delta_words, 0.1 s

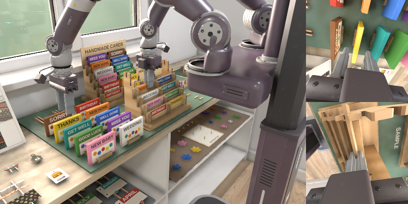R -12 380 1010, 2 100 3, -76 0 65, 4. L -299 404 827, -2 100 -2, 77 0 -64, 36. Base. Camera 1289, 0 42 91, 100 -1 0

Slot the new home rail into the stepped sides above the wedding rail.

R down 1 tipaway 0 open 18 L right 0 B500500500
